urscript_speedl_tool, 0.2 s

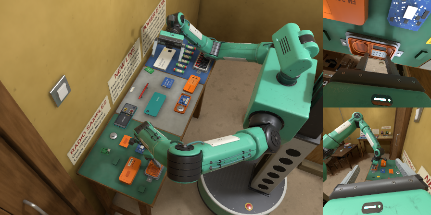R 23 903 897, -22 18 -96, -97 -13 20, 110. L 0 1213 541, 33 92 -19, 39 5 92, 51. Base. Camera 1240, 0 82 57, 100 0 0

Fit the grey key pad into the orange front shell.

speedl(in_tool([0.000, 0.000, 0.000, 0.00, 0.00, 0.00]), a=5) # right
rq_move(0) # right
speedl(in_tool([-0.001, 0.000, -0.002, 0.00, 0.00, 0.00]), a=5) # left
rq_move(120) # left
set_base([0.000, 0.000, 0.00])
